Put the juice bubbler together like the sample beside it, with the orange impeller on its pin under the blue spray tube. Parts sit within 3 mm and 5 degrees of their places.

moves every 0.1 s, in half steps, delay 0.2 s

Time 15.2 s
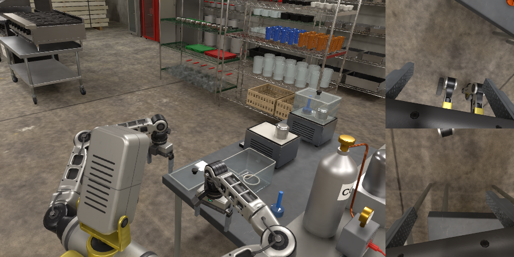C528 R527698446500600500418500557110e564656385 L474696524500600500583500444110e407652498

hold
R500496500 L500496500
R500486500e500486500 L500486500e500486500
R500472500e500472500 L500472500e500470500
R500460500e500460500 L500460500e500460500
R500452500e500456500 L500452500e503456499
R500450500e497454501 L500448500e503456499
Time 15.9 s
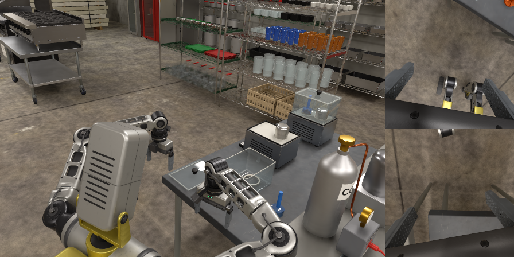C528 R527694446500600500418500557110e563653385 L474692524500600500583500444110e407649498

R500456500e500458500 L501454498e501458498
R500460500e500460500 L500460500e500460500
R500460500e500460500 L500462500e500460500
R500460500e500460500 L500462500e500460500
R500460500e500460500 L500460500e500460500
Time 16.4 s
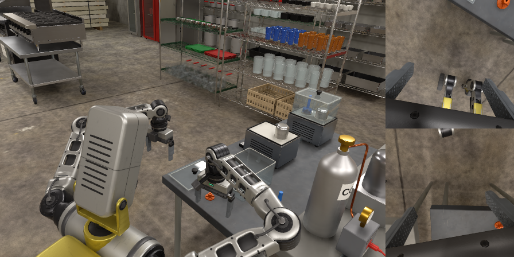C528 R527681446500600500418500557110e563641385 L474679524500600500583500444110e407637498

R500462500e500462500 L500460500e500462500
R500464500e500464500 L500464500e500464500
R500466500e500464500 L500466500e499464502
R500462500e500462500 L500462500e500460500
R500462500e500462500 L500462500e500462500
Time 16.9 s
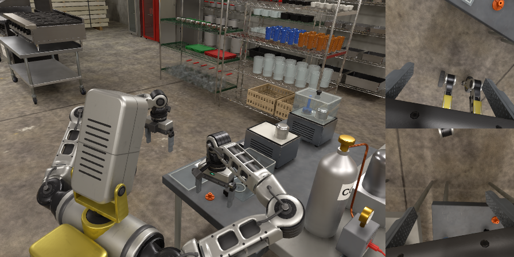C528 R527670446500600500418500557110e563630385 L474668524500600500583500444110e408627498

R500468500e500464500 L500468500e499464502
R500480500e503470499 L500480500e497470503
hold
hold
hold
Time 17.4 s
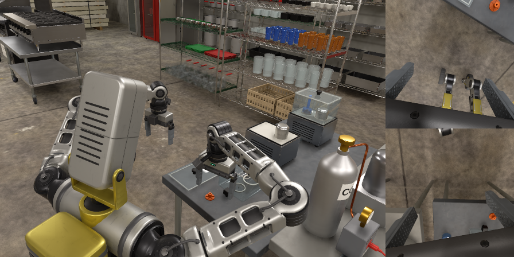C528 R527662446500600500417500556110e563620385 L474660524500600500583500444110e407617498

hold
hold
R500498500 B500500501
B499500510
B498500524
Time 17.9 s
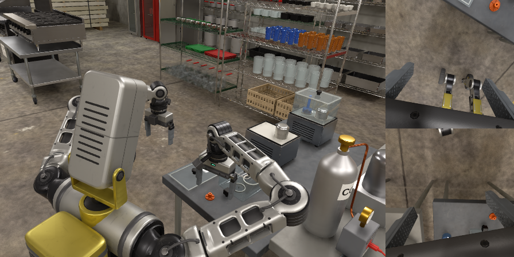C528 R527663446500600500418500557110e564620385 L474661524500600500583500444110e407617498

R497498501 L497498501 B497500540
B496500553
R499500502 L497500501 B496500562
R499500502 B495500568
L497500501 B495499569
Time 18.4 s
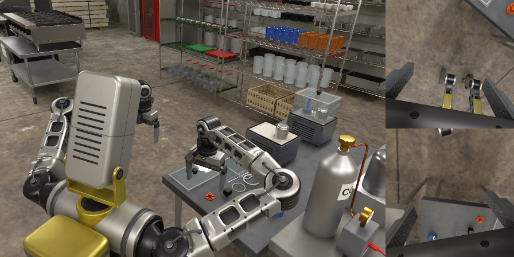C528 R515662457500600500410500543110e562620403 L450661525500600500591500458110e389617489

B495499567
B496500560
B497500549
L503500499 B498500535
R503500499 B499500520
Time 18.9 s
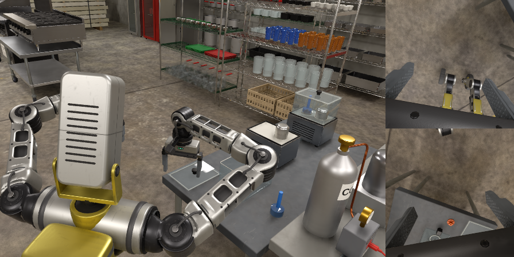C528 R497662470500600500402500522110e555620425 L419661522500600500598500479110e369617474

B501500508
R503500499 L504500502 B507500507
B516500515
B526501527
L497502503 B535501536
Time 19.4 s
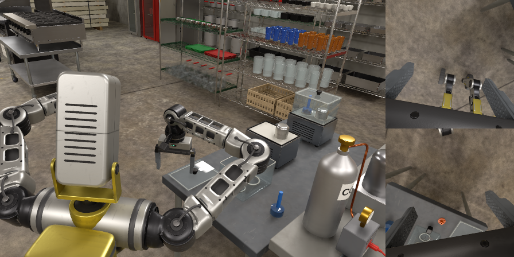C528 R492662474500600500401500515110e552620434 L411660521500600500599500485110e362617469

R497500503 B543502544
L497500501 B550502551
B556503558
B561503563
B564504567
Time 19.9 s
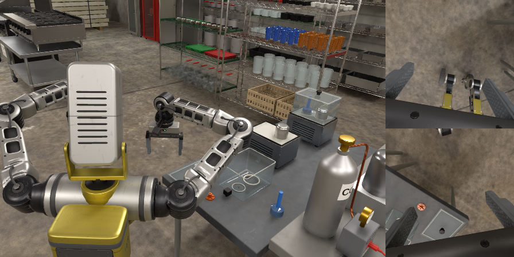C528 R479662503500600500400500499110e545620469 L391660537500600500600500501110e353617476

B567504569
B568505570
B568505570
R498500499 B567504569
B564504567
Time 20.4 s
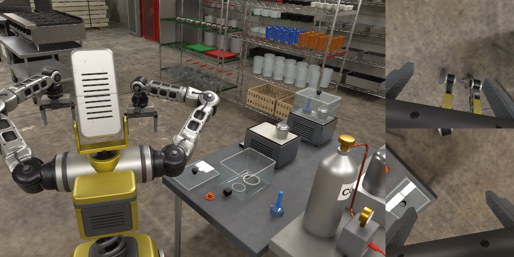C528 R449662545500600500404500473110e522620528 L355660555500600500596500527110e334617486

B561504563
B556503558
B550502552
B542502544
B534501536
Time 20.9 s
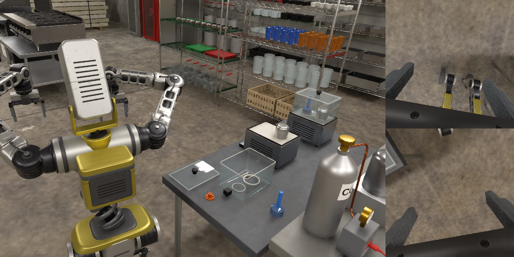C528 R411663576500600500413500451110e485620578 L318661562500600500587500549110e314617491

B526501527
R504500500 B518500518
L502500501 B509500509
L504500502 B503500500
B505500493
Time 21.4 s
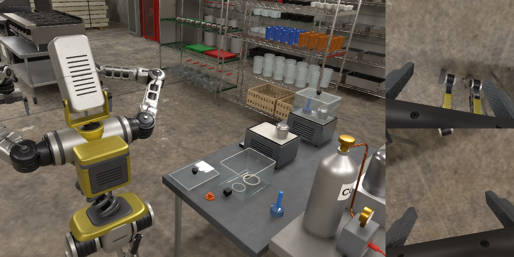C528 R392663586500600500419500442110e463620599 L301661563500600500581500558110e303617491

B511500487
B517500482
B522499476
B527499471
R502500501 L501500503 B532499465
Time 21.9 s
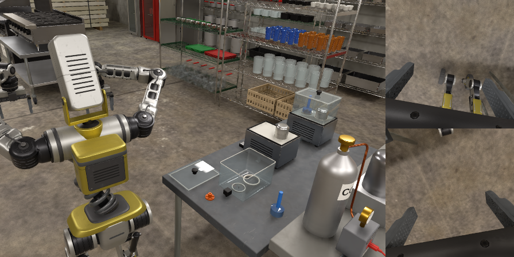C528 R394663592500600500416500445110e464620602 L301661572500600500584500555110e300617499

B537499460
B541498455
L502500501 B545498450
B549498445
B553497441
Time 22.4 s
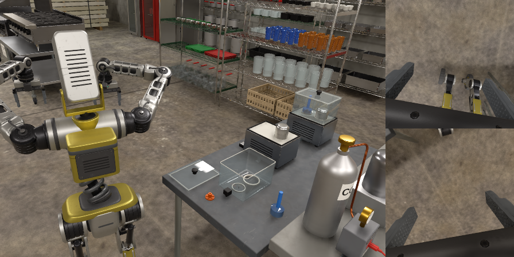C528 R399662611500600500409500459110e470620610 L305661606500600500591500542110e294617531

R501500503 L501500503 B557497438
B560496434
B563496430
B565496427
B567495425
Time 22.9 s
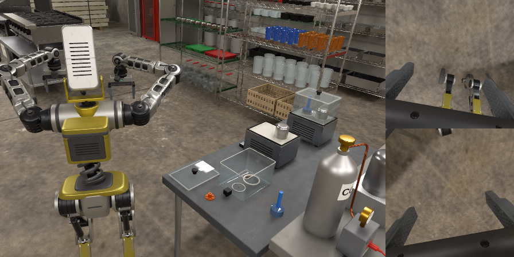C528 R414662639500600500402500481110e482620621 L321661656500600500598500519110e292617585

B569495423
B571495421
B573495420
R501500498 B574494419
B574494418
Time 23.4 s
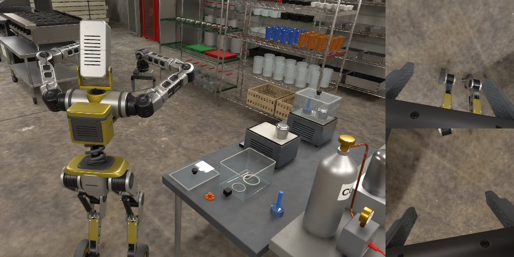C528 R440662667500600500401500511110e500620630 L357661711500600500599500490110e308617650

B573494418
B573495419
B572495420
B571495421
B570495422
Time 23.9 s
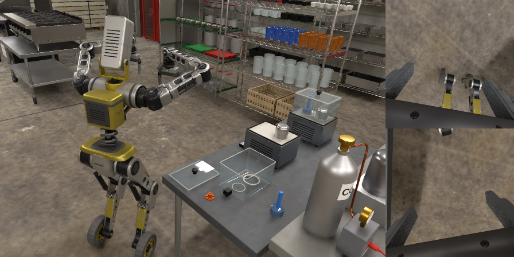C528 R476662688500600500409500541110e521620634 L410661755500600500591500460110e345617712

B568495424
B566495426
B563496429
B561496433
R500500500 B558497437
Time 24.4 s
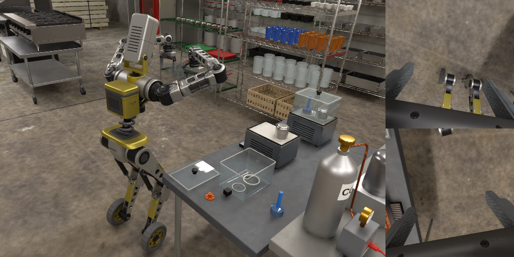C528 R514662696500600500424500565110e542620632 L470661779500600500576500435110e396617757

B554497440
B550497444
B546498449
B542498454
L497500501 B537499458
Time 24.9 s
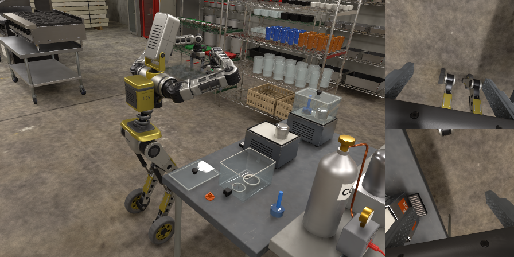C528 R545662694500600500441500581110e558620625 L521661786500600500559500419110e446617782

B532499463
B528499469
R497500501 B523499475
R499500502 B518500480
B513500486
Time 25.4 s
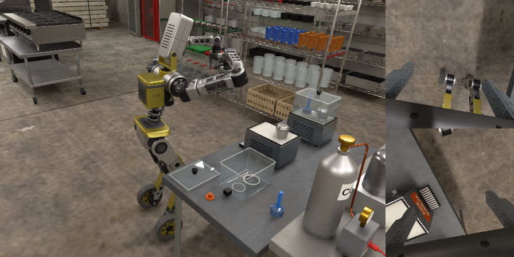C528 R563662690500600500453500588110e567620619 L553661784500600500547500412110e480617791

L497498501 B507500492
L497500501
hold
hold
hold
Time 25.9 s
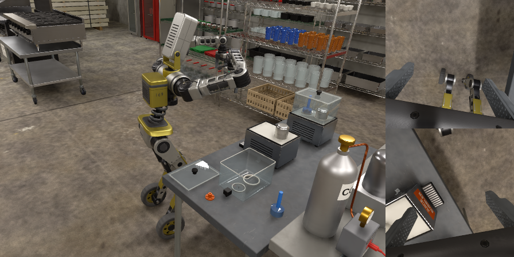C528 R568662689500600500457500590110e569620618 L560661783500600500544500410110e490617793

hold
B502500493
B508500478
L503500499 B514500460
R503502497 L505502498 B519499447
B520499444
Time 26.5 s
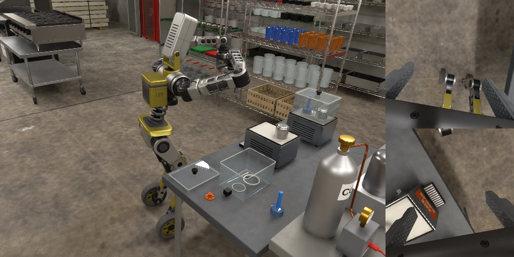C528 R568662686500600500459500591110e568620615 L564660781500600500541500409110e494617793

B517499450
B512499464
B506500482
R499498502
L497500503
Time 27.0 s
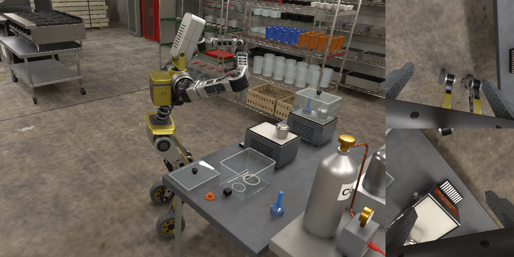C528 R577663671500600500476500597110e563620601 L590661764500600500524500403110e523617789

R499500502
hold
hold
hold
R505512485500512500460
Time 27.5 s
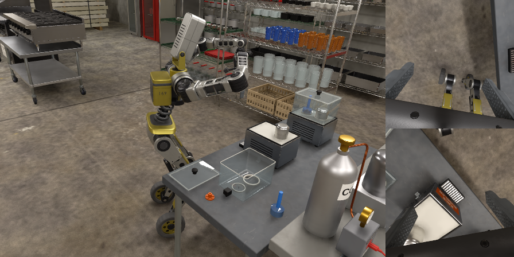C528 R577662670500600500477500597110e563620601 L590661764500600500523500403110e524617789

R511524470500524500460
R516532459500532500461
R519536454500536500500
R519540449500538500500
R519540449500538500500
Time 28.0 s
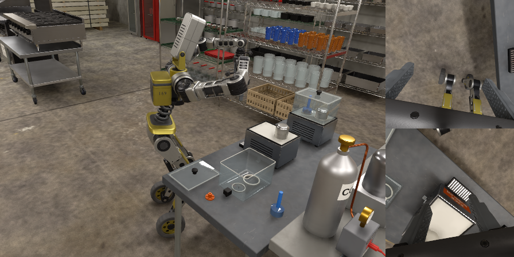C528 R580668664500600500496500600060e562623596 L590661764500600500523500403110e524617790

R519540449500538500500
R518540451500538500500
R519538449500538500500
R519538449500538500500e474516466
R518536447498538499500
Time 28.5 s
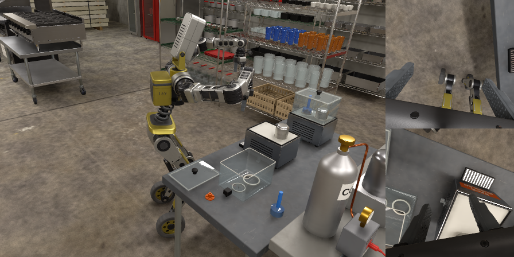C528 R585679650500600500532500595060e556630585 L590661764500600500523500403110e524617790

R516534446498538499500
R514534445500538500500
R515530443500538500500
R513528442500538500500
R511528441500538500500
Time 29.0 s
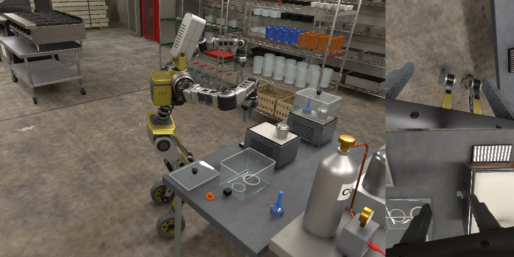C528 R589688635500600500564500577060e549636576 L590661764500600500523500403110e524617790

R512524440500538500500
R510522439498538499500
R508522438498538499500
R508520438500538500500
R508520438500538500500
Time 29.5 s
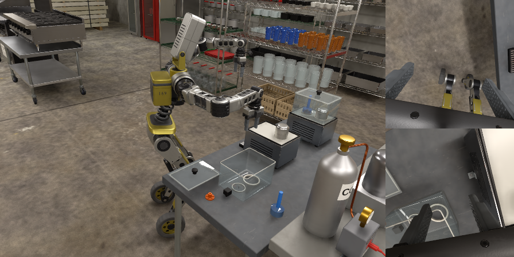C528 R592696616500600500589500546060e539642568 L590661764500600500523500403110e524617790

R507518437500538500500
R505516436500538500500
R506514434498538499500
R506514434498538499500
R505512436500538500500
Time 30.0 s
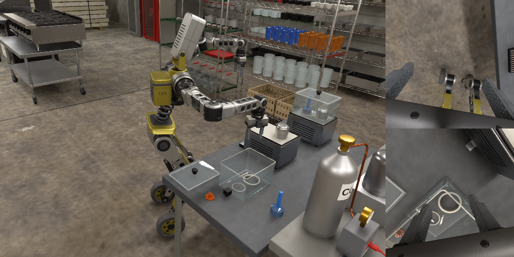C528 R594701599500600500599500511060e531646564 L590661764500600500523500403110e524617790

R503510435500538500500
R503510435500538500500
R503512435500538500500
R504512434498538499500
R504510434498538499500
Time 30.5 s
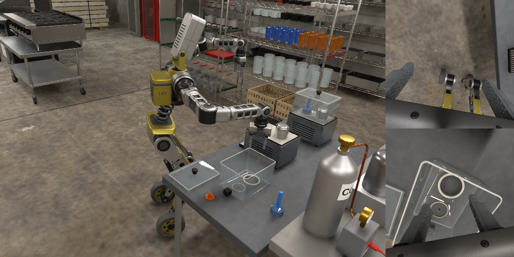C528 R595704581500600500597500475060e525648562 L590661764500600500523500403110e524617790

R503510435500538500500
R503510435500538500500
R503512435500538500500
R503510435498538499500
R503510440498536499500
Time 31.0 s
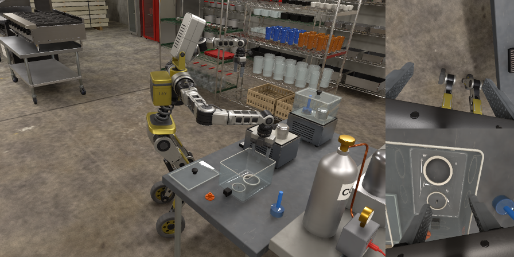C528 R595707565500600500583500444060e524648561 L590661764500600500523500403110e524617790

R503508451500528500500
R502506466500520500500
R501502483
R500500496498504499500
hold
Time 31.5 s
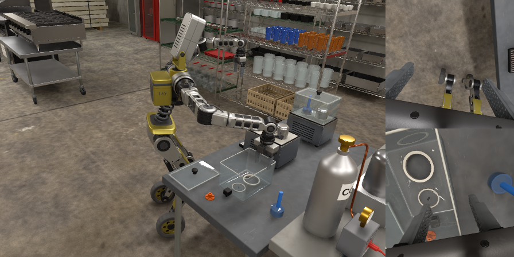C528 R596709552500600500566500424060e525648562 L590661764500600500523500403110e524617790

R500500500500500500500
hold
hold
R503530499
R504560500500498500500
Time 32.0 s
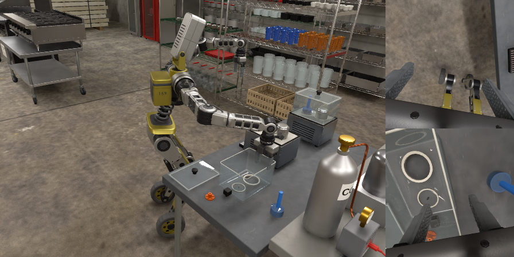C528 R596709551500600500565500424060e525648562 L590661764500600500523500403110e524617790

R503570499
R502566501
R500554500
R500538500
R500518500
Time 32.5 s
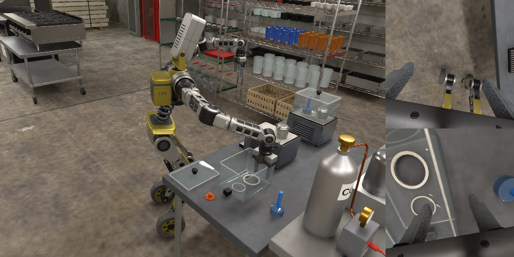C528 R597724551500600500565500424060e528649563 L590661764500600500523500403110e524617790

hold
R500500500
hold
R500500500500500500460
R500500500500500500460
R500500500500500500460
R500500500500500500470
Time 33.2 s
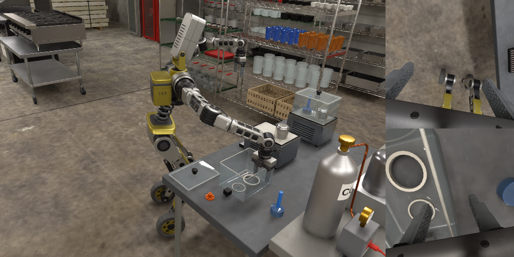C528 R597728551500600500566500425060e529650563 L590661764500600500523500403110e524617790

hold
hold
R500494500
R500470500500506500500
R499438502500514500500
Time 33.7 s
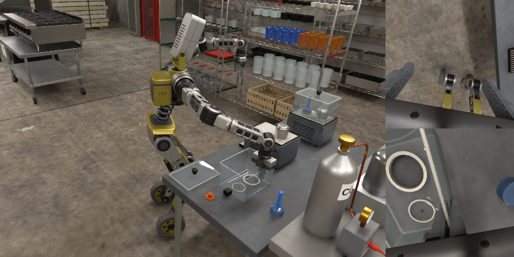C528 R597728551500600500565500424003e529650563 L590661764500600500523500403110e524617790

R499410506502522501500
R499394511504530502500
R500390515504534502500
R500392520502536501500
R499396526502536501500
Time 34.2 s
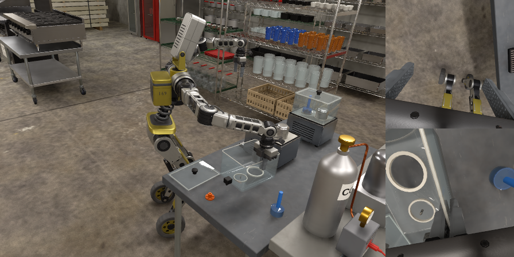C528 R597711552500600499552499415004e525648562 L590661764500600500523500403110e524617789

R500398533502534501500
R500402539502534501500
R500404548503534499500
R500410557504534500500
R500416564504532502500
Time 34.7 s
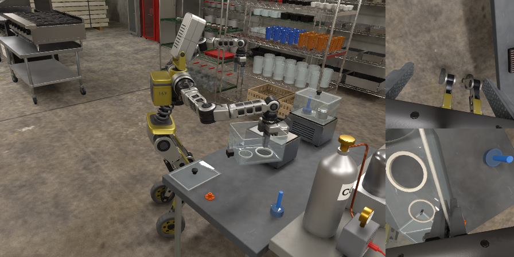C528 R597683559500600498520498402004e527646562 L590661764500600500523500403110e524617789

R501432560504528502500e521472512 Le500500500
R502448554503522499500e511464509
R500454548503520499500e505462509
R503452561504524500500e511456514
R509444577504532500500e523452522
